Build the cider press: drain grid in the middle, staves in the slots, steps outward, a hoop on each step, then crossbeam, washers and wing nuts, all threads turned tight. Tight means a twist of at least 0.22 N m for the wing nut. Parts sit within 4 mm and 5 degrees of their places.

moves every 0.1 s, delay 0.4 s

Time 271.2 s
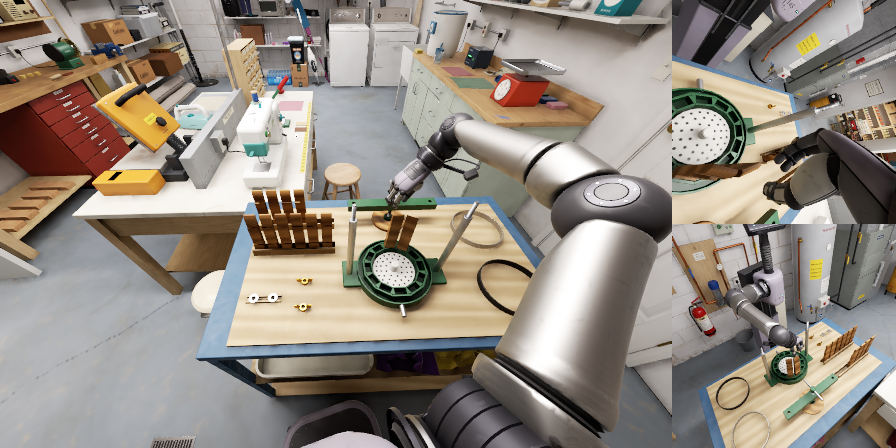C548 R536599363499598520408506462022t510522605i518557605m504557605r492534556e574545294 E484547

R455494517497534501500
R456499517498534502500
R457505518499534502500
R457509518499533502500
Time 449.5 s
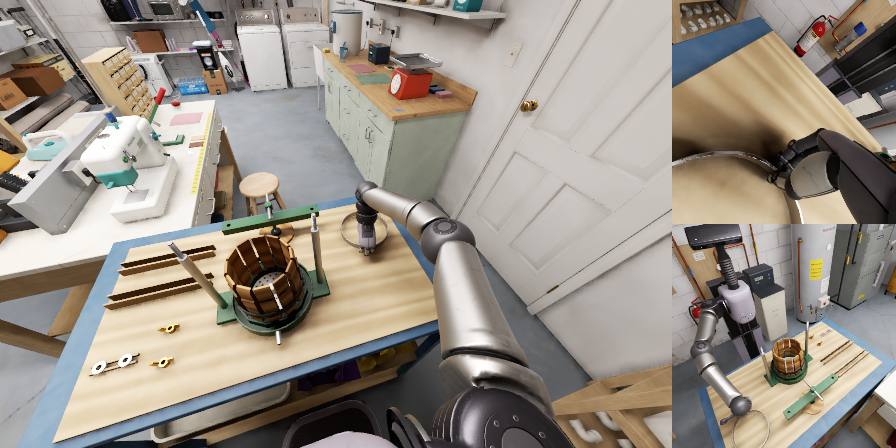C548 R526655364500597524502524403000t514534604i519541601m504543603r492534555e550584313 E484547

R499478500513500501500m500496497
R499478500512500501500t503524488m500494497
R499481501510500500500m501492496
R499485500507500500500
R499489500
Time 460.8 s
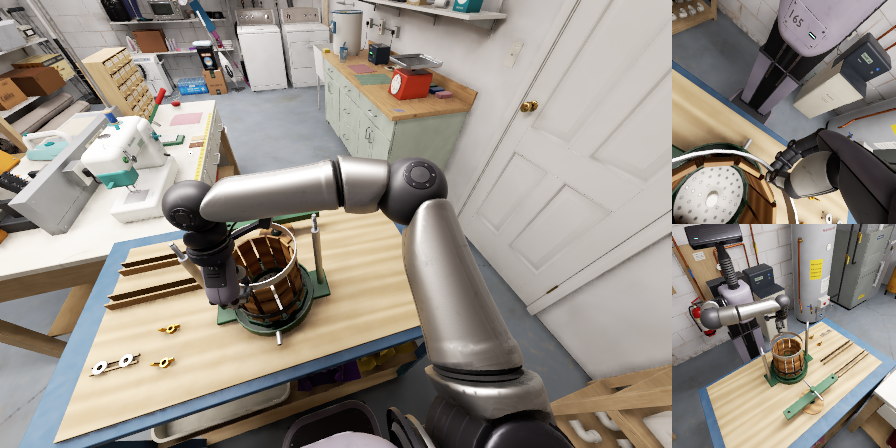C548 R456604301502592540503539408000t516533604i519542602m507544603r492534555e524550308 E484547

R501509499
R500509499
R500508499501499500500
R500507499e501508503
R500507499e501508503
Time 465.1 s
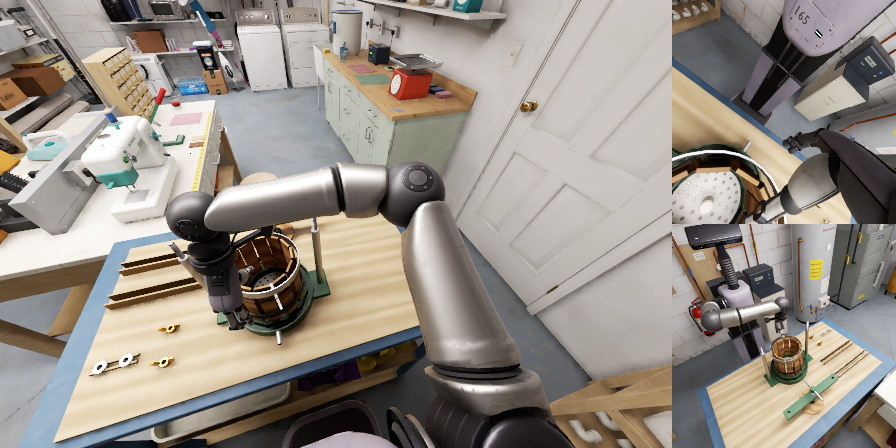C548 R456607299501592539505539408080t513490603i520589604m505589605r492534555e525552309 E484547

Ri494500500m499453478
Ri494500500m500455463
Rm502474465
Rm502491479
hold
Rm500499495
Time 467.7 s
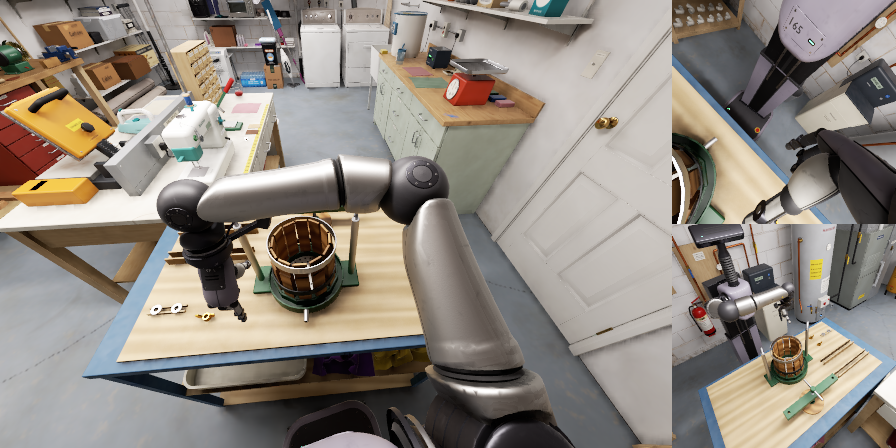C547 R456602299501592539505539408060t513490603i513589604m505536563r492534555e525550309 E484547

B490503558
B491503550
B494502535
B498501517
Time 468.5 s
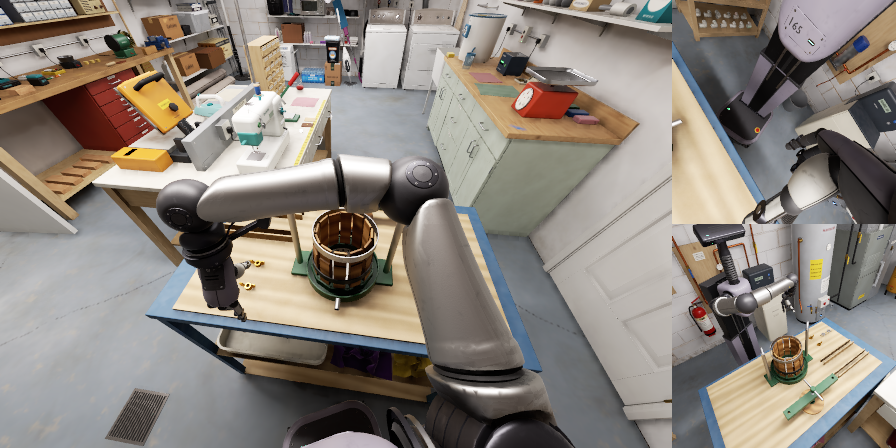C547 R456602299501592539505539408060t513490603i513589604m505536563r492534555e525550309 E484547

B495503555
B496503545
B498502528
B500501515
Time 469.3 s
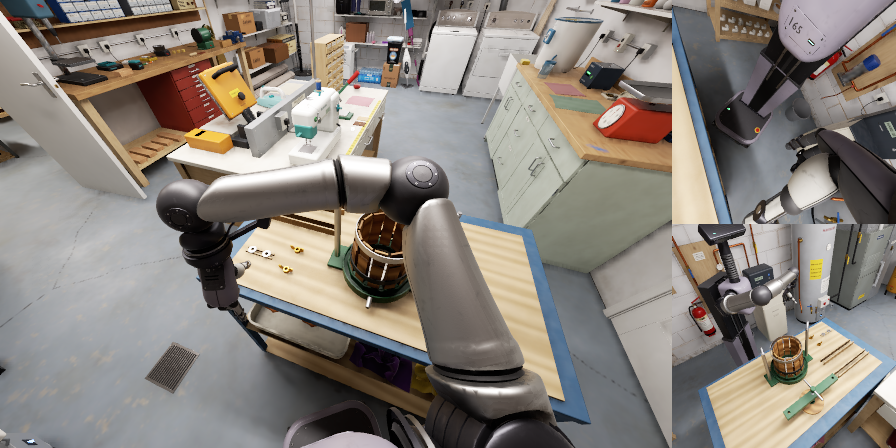C548 R456602299501592539505539408060t513490603i513589604m505536563r492534555e525550308 E484547

B499501554
B500501541
B500501522
B501500514
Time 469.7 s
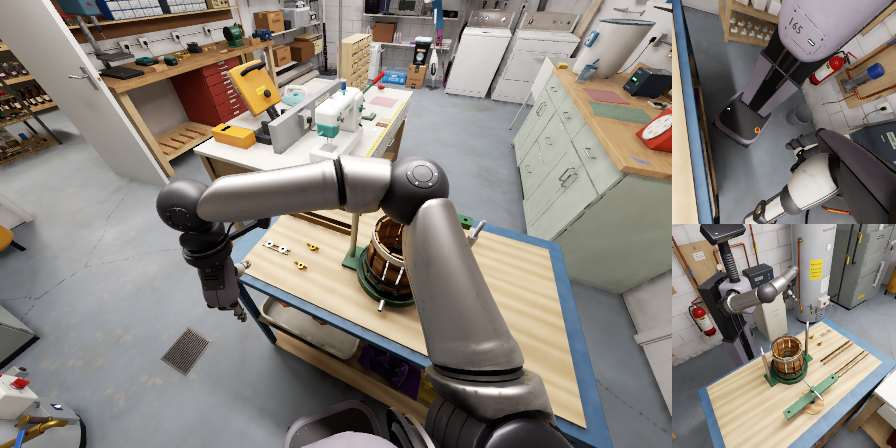C548 R456602299501592539505539408060t513490603i513589604m505536563r492534555e525550308 E484547

B502498523
B503496541
B504495555
B504495558
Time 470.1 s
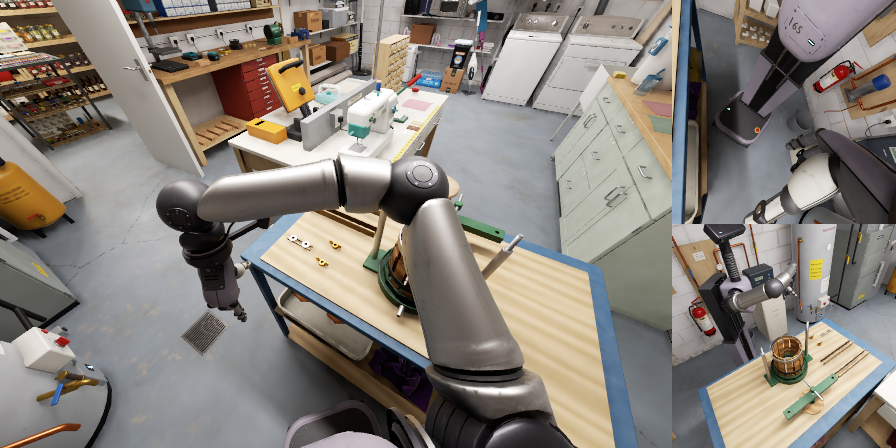C548 R456602299501592539505539408060t513490603i513589604m505536563r492534555e525550308 E484547

B504496551
B503497535
B501499516
hold
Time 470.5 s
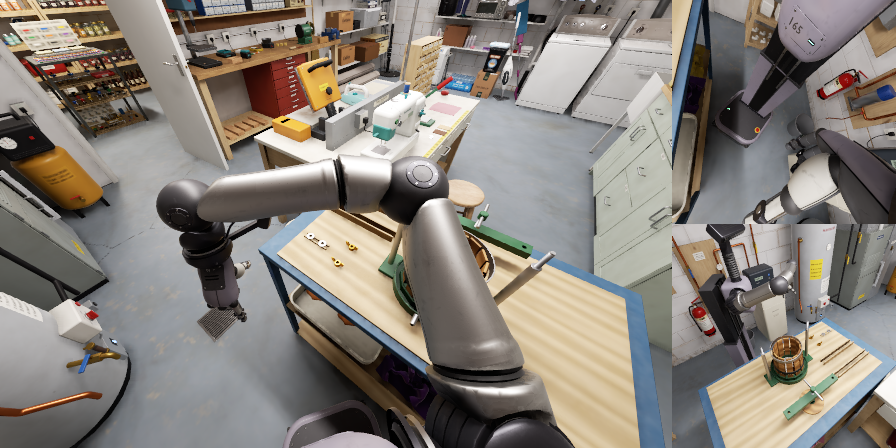C548 R456602299501592539505539408060t513490603i513589604m505536563r492534555e525550308 E484547

hold
hold
hold
hold
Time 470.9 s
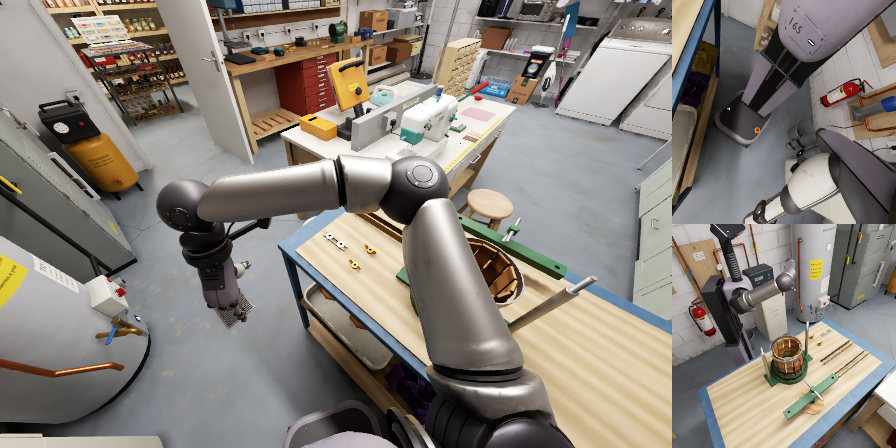C548 R456602299501592539505539408060t513490603i513589604m505536563r492534555e525550308 E484547

E490502
E465508
E431516
E399524
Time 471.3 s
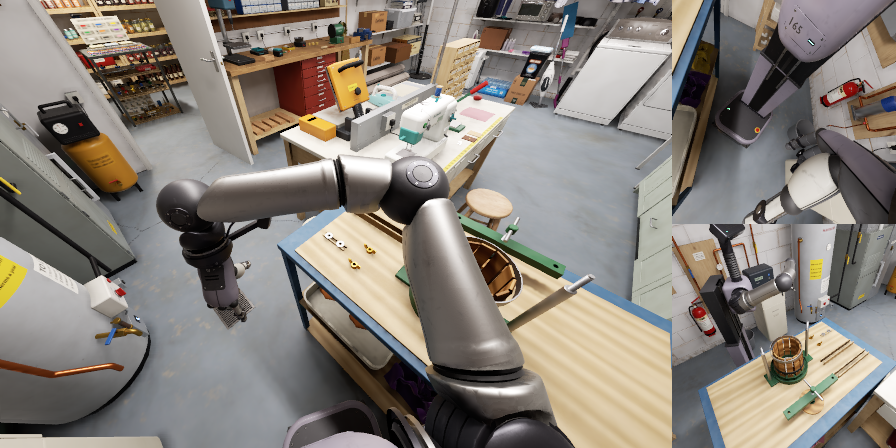C548 R456602299501592539505539408060t513490603i513589604m505536563r492534555e525550308 E484547

E380528
E380528
E400523
E435515
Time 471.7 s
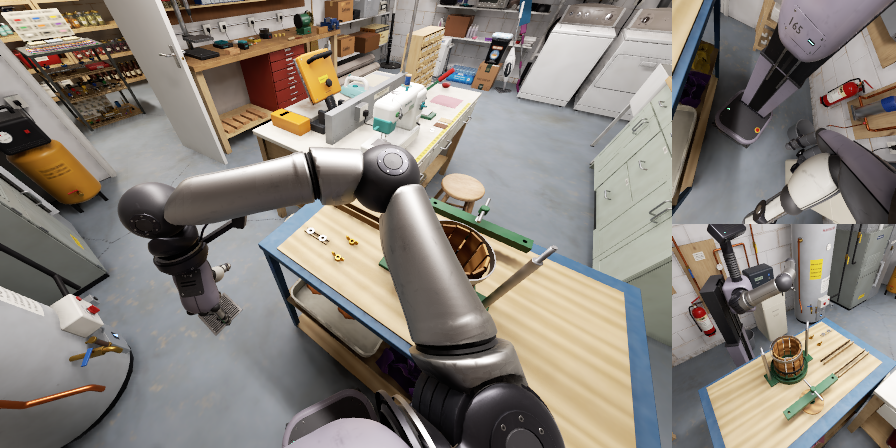C550 R442601288492592538525539411060t513490603i513589604m505536563r492534555e507549312 E472550

hold
hold
hold
hold
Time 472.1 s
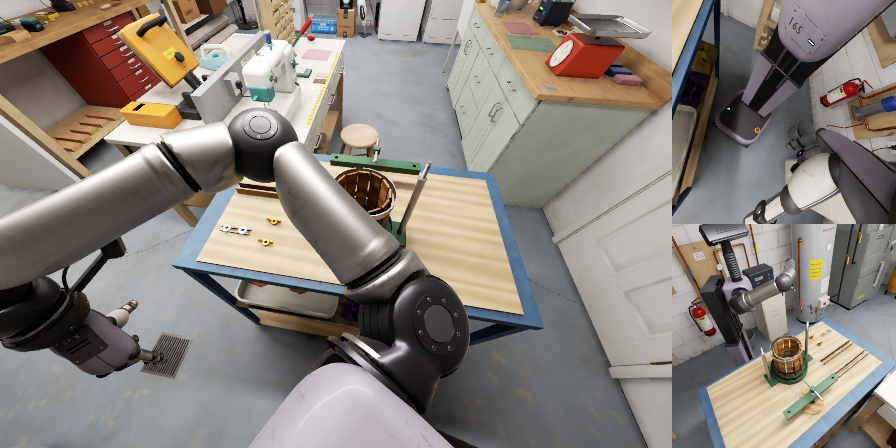C556 R422599260477592531561539431060t513490603i513589604m505536563r492534555e471546309 E446556

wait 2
R506496508502504494500t500503501i500493502
R513492519505509488500t500511501i500484501
R521488533507514482500t500511501
R528486543508517479500t500513500i500488500
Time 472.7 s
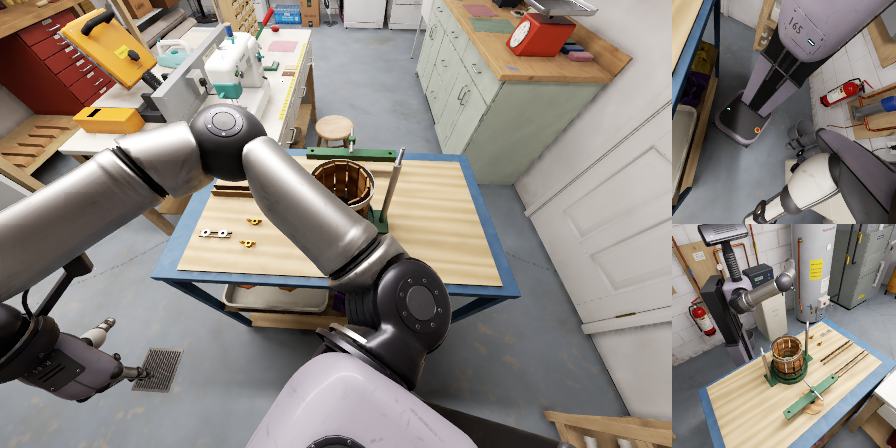C557 R421599256475592530564539433060t513490603i513589604m505536563r492534555e467546308 E444557

R532485550506517479500t500510500i500488500e521499521
R534485553505517481500t500512500i500494500e527501526
R535486554503517484500t500512500i500495500e534497527
R535486554502518488500t499500500e540492525
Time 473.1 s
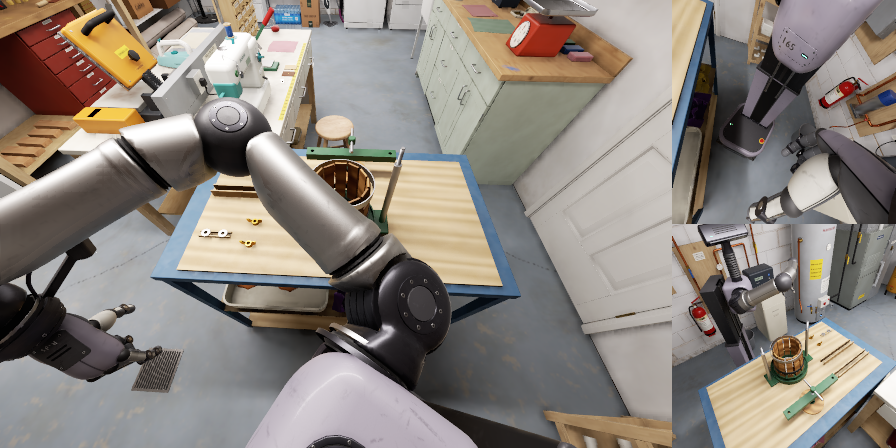C557 R428595266496592538561533427041t513501605i513573605m505536563r492534555e470545310 E444557

R536486554500519491500t500507499i500489498m500500498r500500499e547487523
R536486554499519494500t500501500i500497500m500500499r500500501e551489521
R536486554498520497500t500504500i499499500r500500501e553496521
R536486554498521499500t500508499i500494499r500500499e555499518
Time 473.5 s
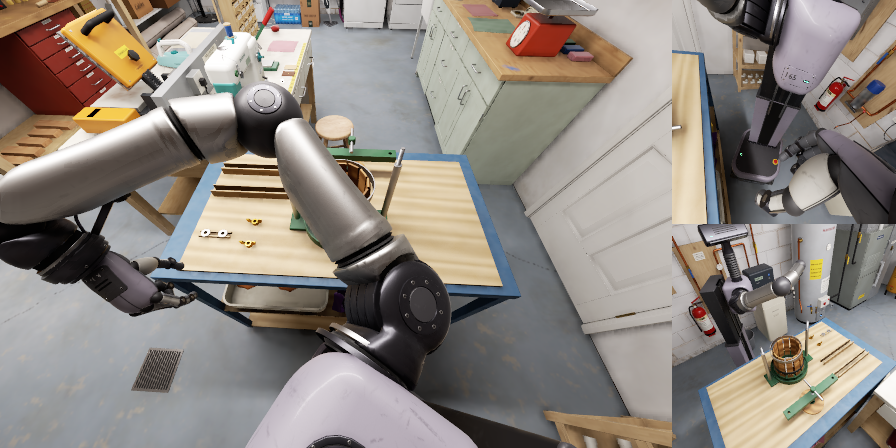C557 R441590285523589540550524417025t513513605i513566605m505536563r492534555e481544319 E444557

R537486554498522500500t501520495i502481495m500500498r500500497e555501515
R537486554498522501500t500501500i500502500m500500501r500500499e554500510
R537487554498522503500t500495501r500500501e550502507
R536488555499522504500e548502503
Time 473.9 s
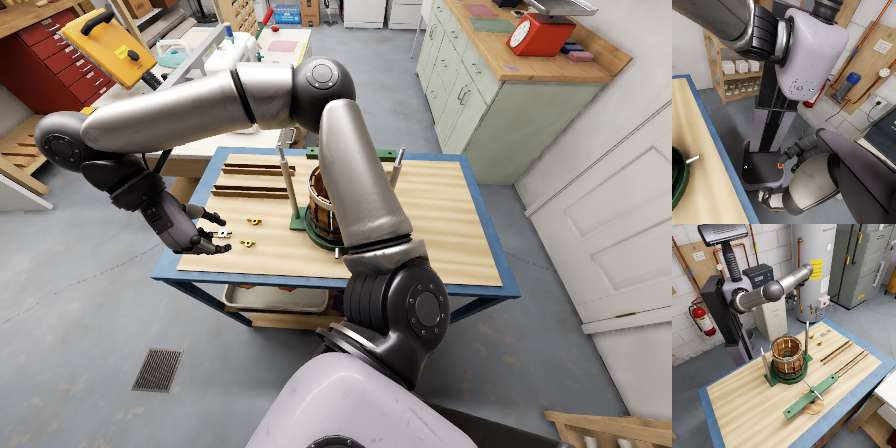C557 R453586304536588531530520407020t513516604i513561605m505536562r492534556e500541326 E444557

R536489556499523505500e544507502
R535490556499523506500
R534492557499523507500
R533495558500523507500e525511501
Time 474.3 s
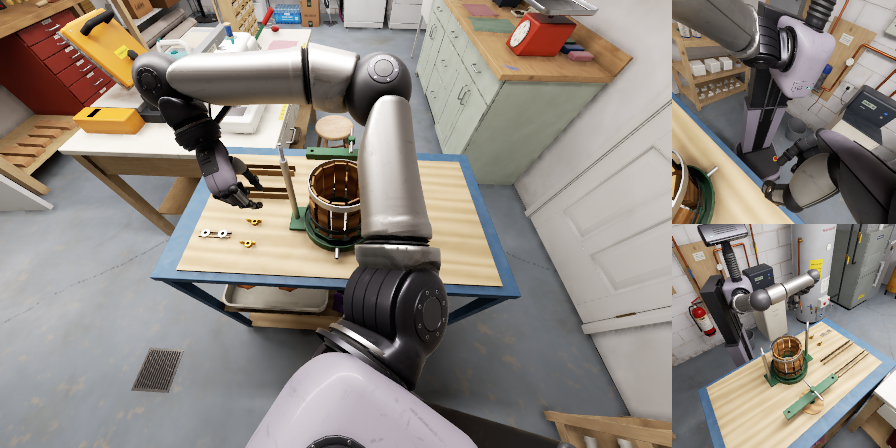C557 R468581325540590516499518402019t513517604i513562605m505536563r492534555e518542329 E444557

R529501560500521507500e515508500
R523508559500519508500
R512524553498514508500
R501538543496510508500
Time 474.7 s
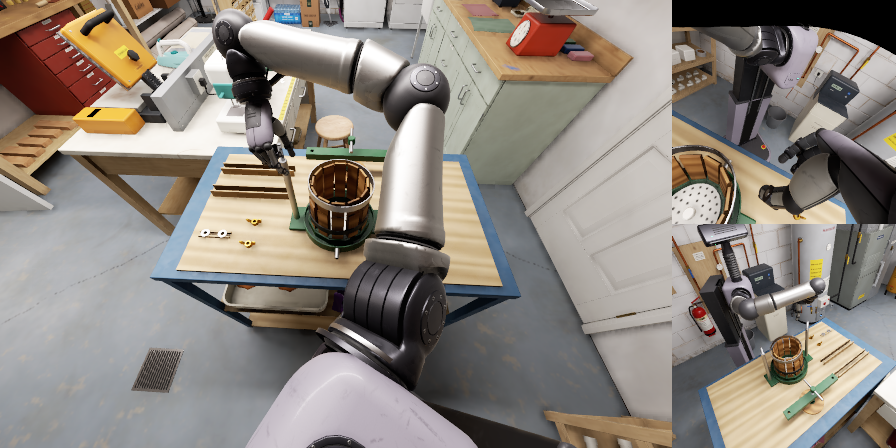C557 R478579343535593505474515405021t513516605i513563605m505536563r492534555e530546330 E444557

R497548525494508506500
R498549508493509504500
R505539496494508502500
R510527491497506501500
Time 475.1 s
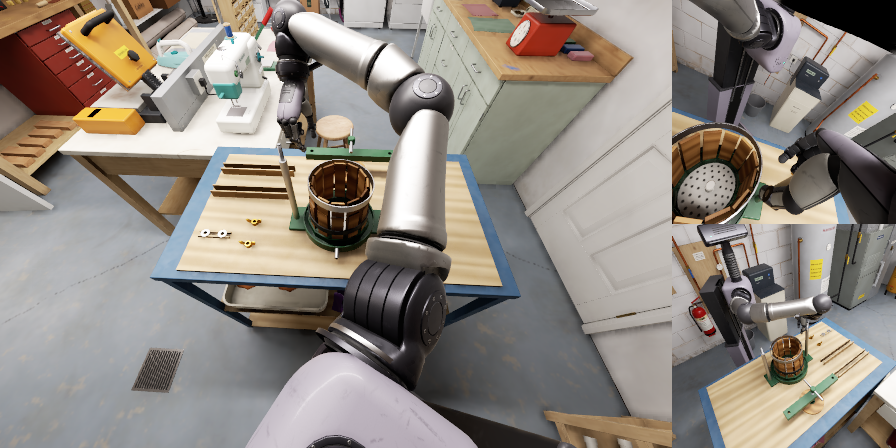C557 R484586361526596495455508411021t513516605i513563605m505536563r492534555e529550331 E444557

R509513492
R504505495
hold
hold
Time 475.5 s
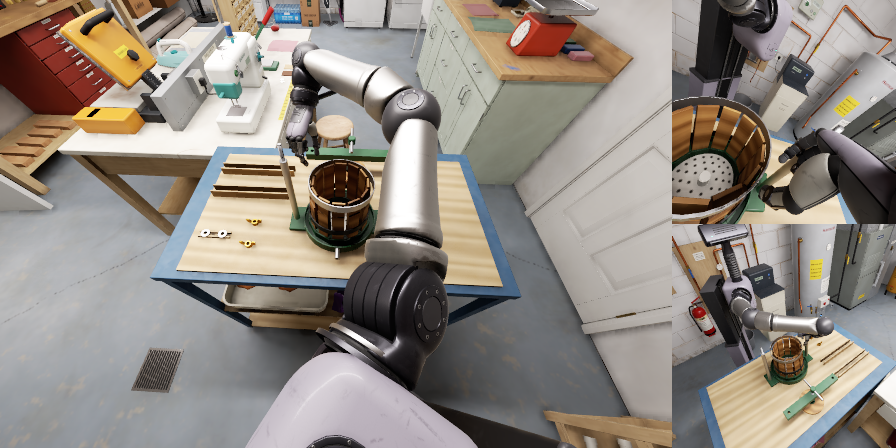C557 R485600362522597486446500416021t513516605i513563605m505536563r492534555e531556333 E444557

hold
hold
hold
hold
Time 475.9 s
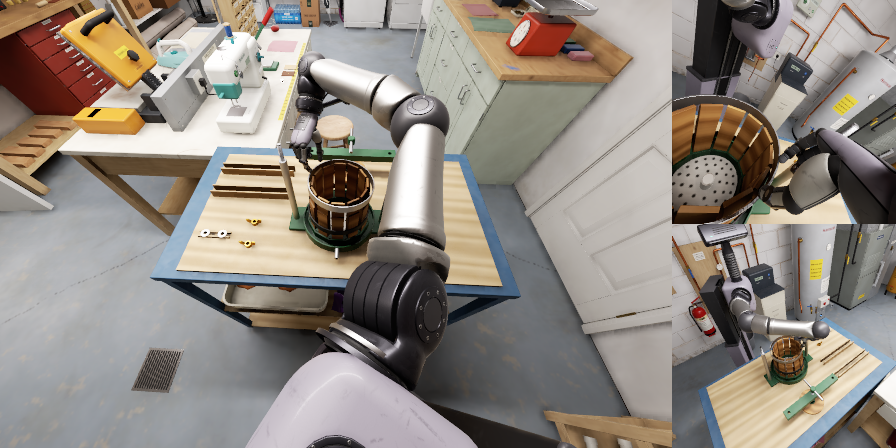C557 R486602362522597486446500416021t513516605i513563605m505536563r492534555e533557333 E444557

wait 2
R500503499
R500508499
R500512500
R500512500
R500509500
hold
R500503499
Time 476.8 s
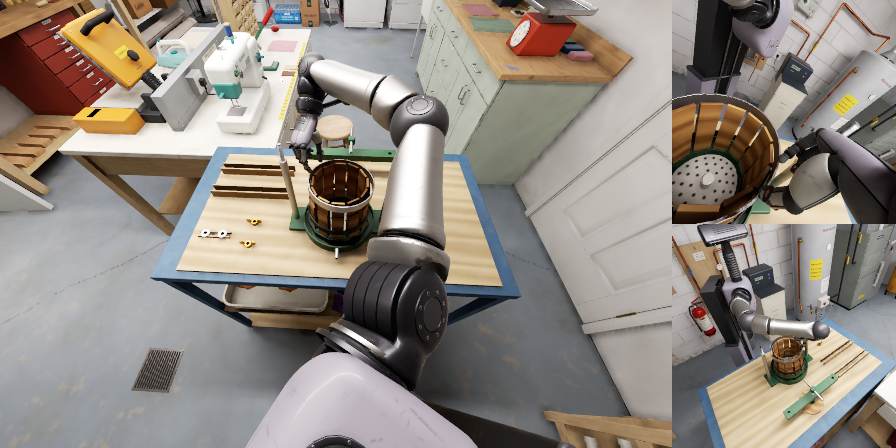C557 R486603362522597486446500416021t513516605i513563605m505536563r492534555e533557333 E444557

Ri499501501
hold
R500504500
R500508500
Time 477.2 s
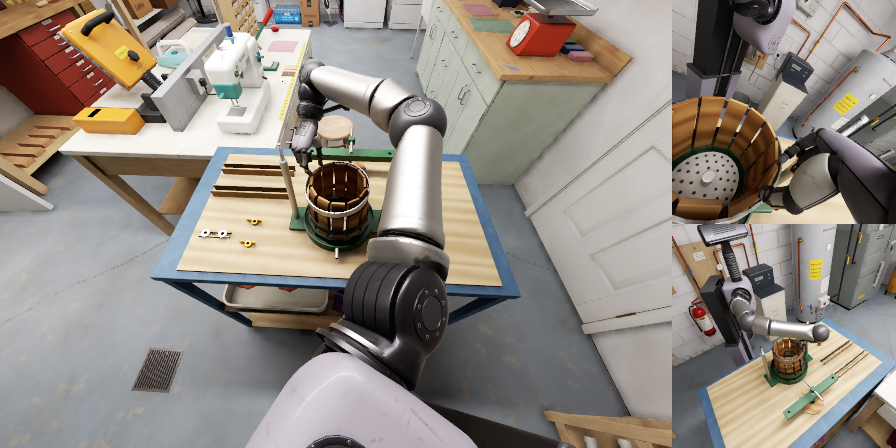C557 R485606362521597486446500416020t513516604i513562605m505536563r492534555e532558333 E444557

R501512500i499502501
R501513501
Ri499504501
hold
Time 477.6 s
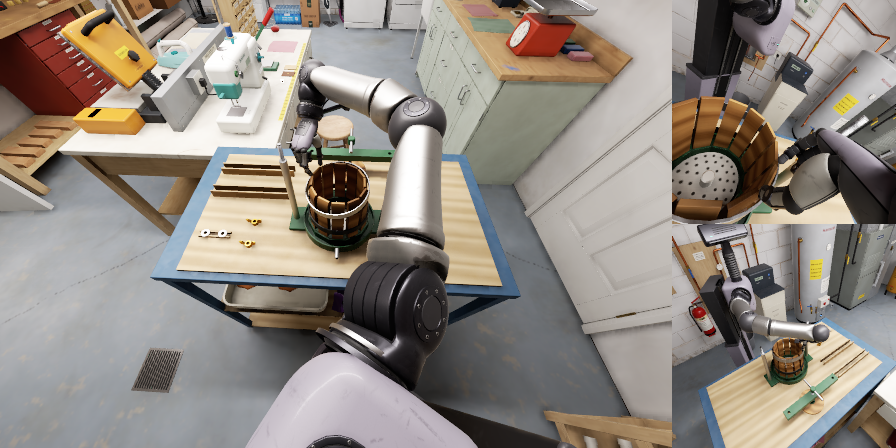C557 R485606362521597486446499416020t513516605i513561605m505536563r492534555e532558333 E444557

Ri498506501
Ri498507501
R501511502
R497507504i498508502
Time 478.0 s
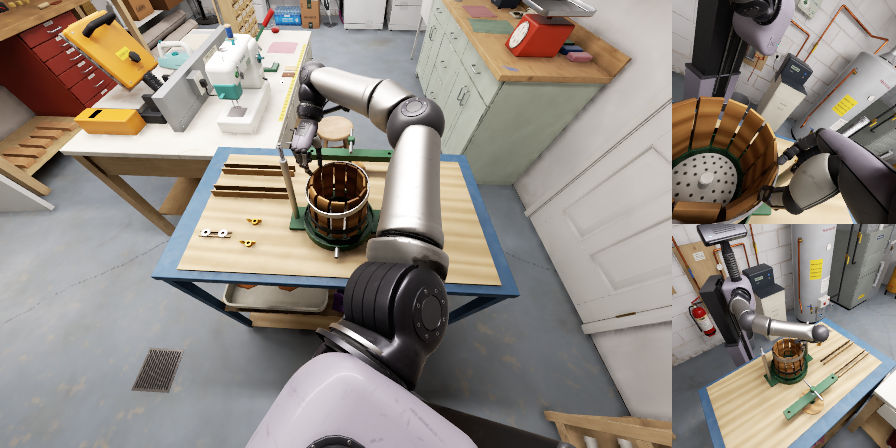C557 R485606363520597485446498416019t513516605i514559605m505536563r492534555e531558334 E444557

R494502506i497508502
R491497507
R490494506
R492490503i501497499
Ri502495499
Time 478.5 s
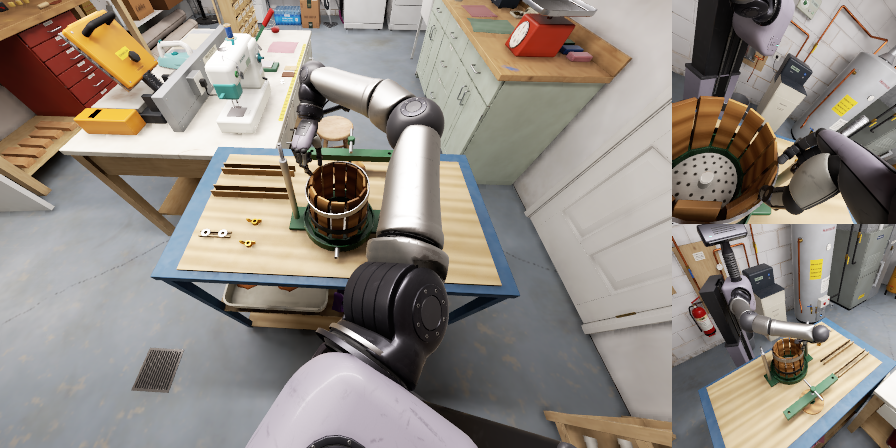C557 R485606363521597485446498416020t513516605i513562605m505536563r492534555e530558334 E444557

hold
hold
hold
hold
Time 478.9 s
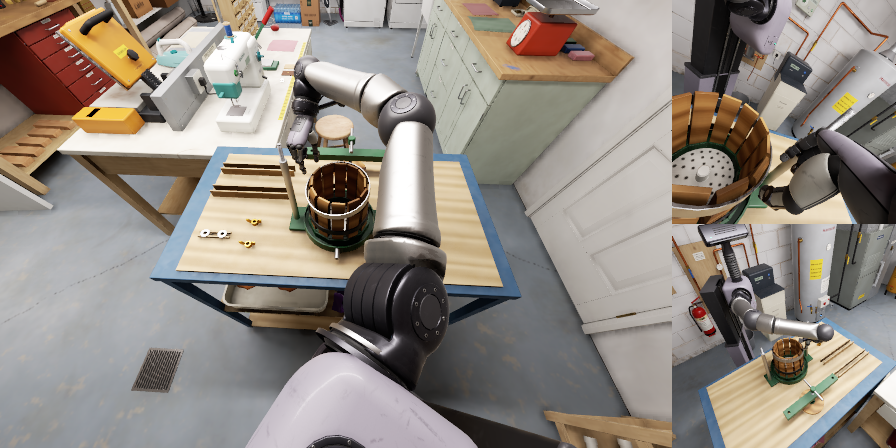C557 R482604364522597486446500416022t513516605i512566606m505536563r492534555e527556333 E444557

hold
hold
R499499498
hold
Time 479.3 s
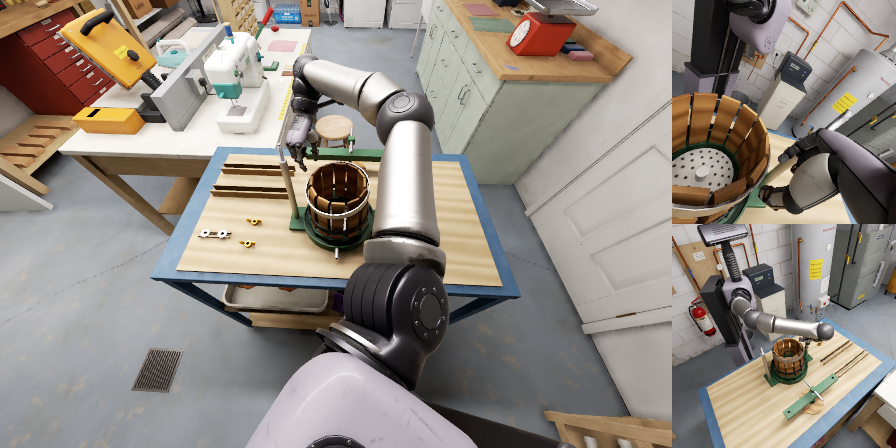C557 R482604364522597486446500416021t513516605i513563606m505536563r492534555e527556333 E444557

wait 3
R500485499
R500471499
R500456498
R500451498
R500453498
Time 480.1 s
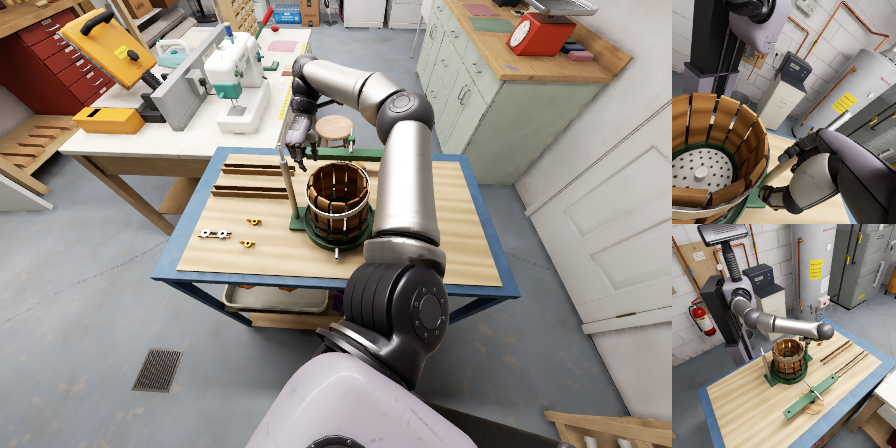C557 R482603364522597486446500416021t513516605i513563606m505536563r492534555e527556333 E444557

R499459498499500500500e486477493
R499464498e478465488
R500469499e468456481
R501475499e462457478
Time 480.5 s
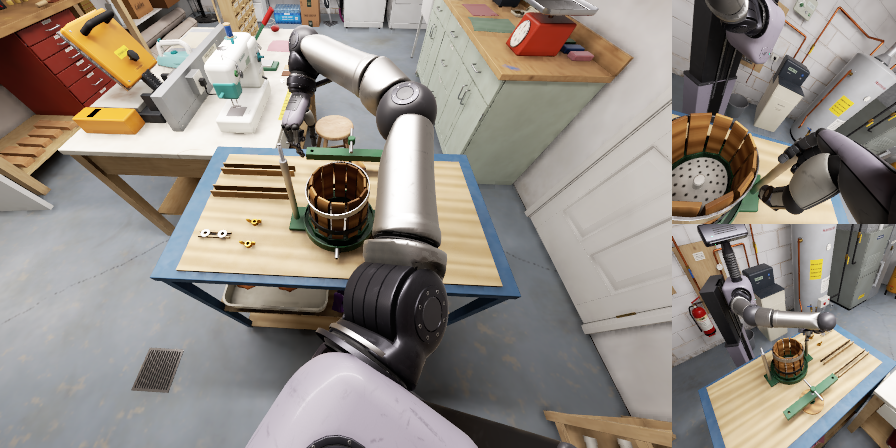C557 R482588364521597486446500416021t513516605i513563606m505536563r492534555e526551332 E444557

R501484499502501500500e469470482
Re482485490
hold
hold
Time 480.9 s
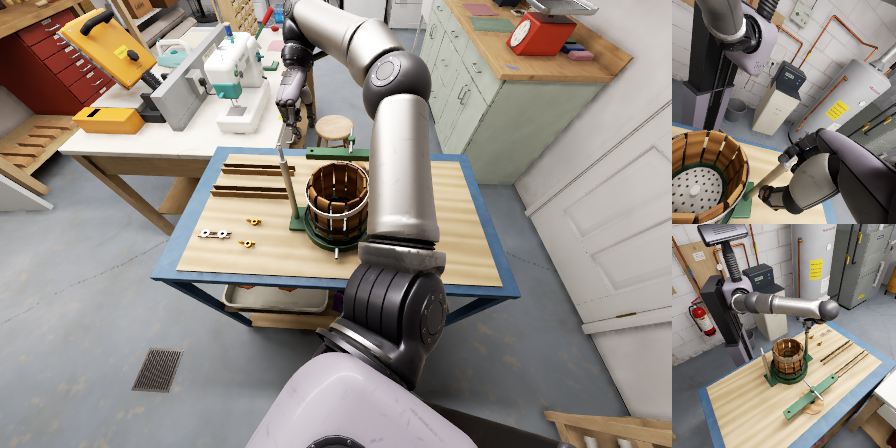C557 R482576364521597485446499416021t513516605i513563606m505536563r492534555e516537327 E444557

hold
hold
hold
Rt504502500i500503500
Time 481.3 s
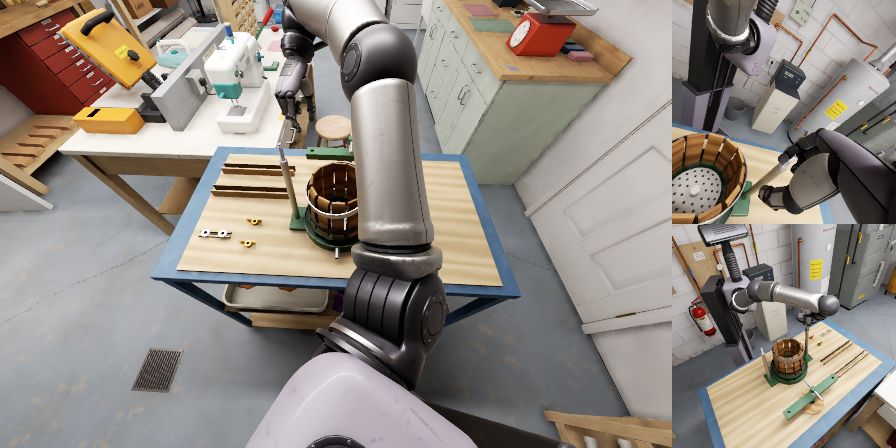C557 R482575364521597486445500416021t513516605i513563606m505536563r492534555e512533324 E444557

Rt525514498i501519499m499500512r500499506
Rt541532488i504536492m498524538r499507528
Rt541548473i506546482m498568538r496542545
Rt519555463i507536481m499586514r494579528
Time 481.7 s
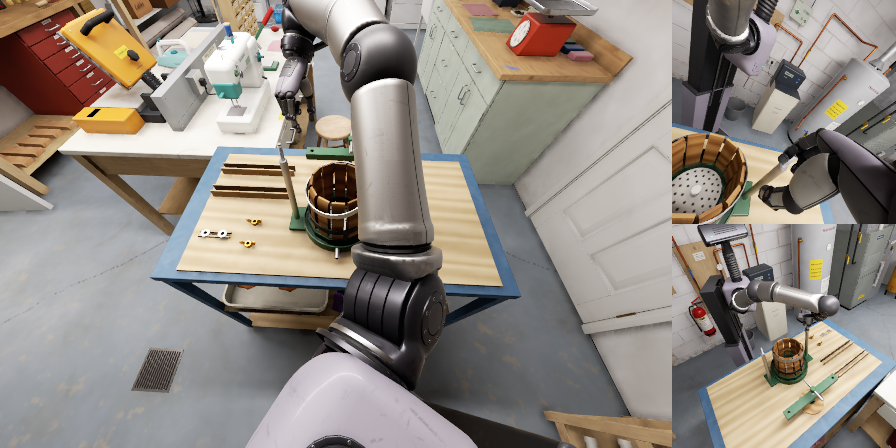C557 R482575364521597486445500416021t513516605i513563606m505536563r492534555e512533324 E444557

Rt494547466i506521486m500570491r495582500
Rt489527479
Rt492509493i501499501m500509494
Rt498494505i495481514m500482510r500498501
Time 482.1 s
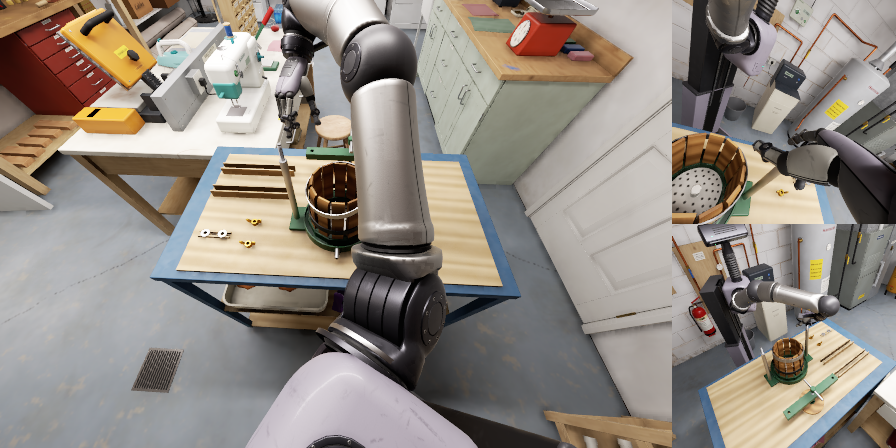C557 R482575364521597486445500416028t561559583i518608592m503591606r489567601e512533324 E444557

Rt495481511i493453522m500443513r501464517
Rt485470511i494435516m501418486r504426504
Rt474463502i498440505m502433463r506423473
Rt475468495i500465498m502465462r505448459
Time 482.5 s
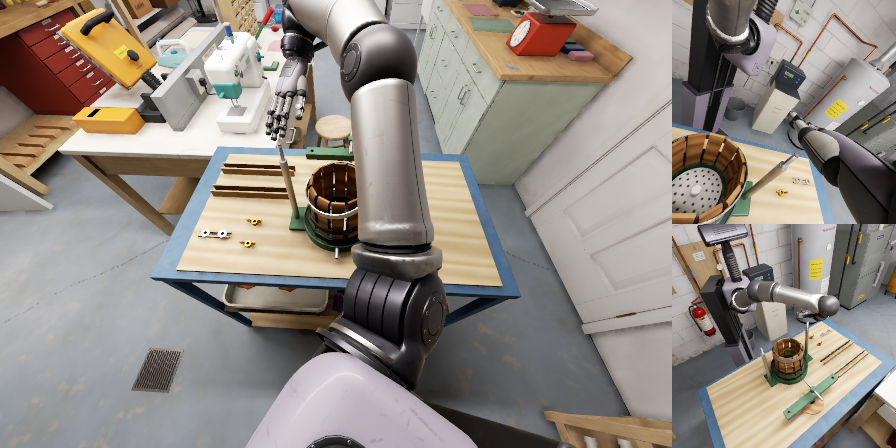C557 R482575364521597486445500416016t550582566i519607594m503615598r486617586e512533324 E444557

Rt483478496
Rt491490497i500496499m500498494
Rt497497498i500498499m500500495r500499494
R499501491500498498500t499498498i500497499r500500495
